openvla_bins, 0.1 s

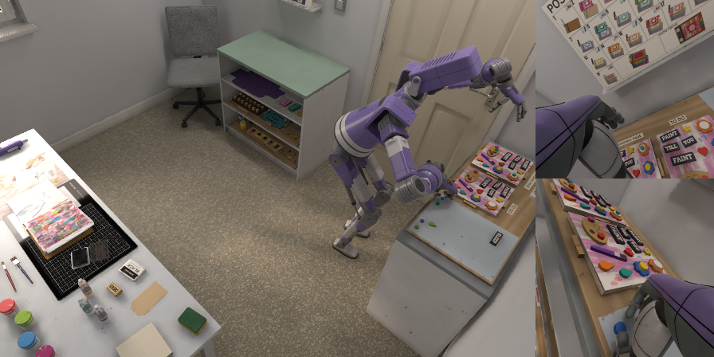R 859 92 1888, -1 69 72, 99 9 -7, 12, tips 18 27 107, 17 66 108, 6 43 74, -10 40 66. L 1075 -289 1743, -1 69 72, -84 -39 37, 96, tips 15 12 123, 21 -106 124, 4 -106 125, -13 -107 122. Base. Camera 1440, 1 -70 -72

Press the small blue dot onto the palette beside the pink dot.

128 131 131 128 128 128 33 128 128 128 128 128 128 128 128 128 128 128 128 128 128 128 128 128 128 255 128 128 128 128 128 128 128 128 128 128 128 128 128 128 128
